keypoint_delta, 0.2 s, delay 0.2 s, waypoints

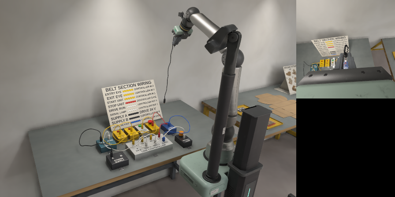R 178 283 1548, -31 79 53, 87 0 50, 13. Base. Camera 882, 1 39 92, 100 -3 0

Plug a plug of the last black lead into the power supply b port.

R499500500512500507490500494 B500625500
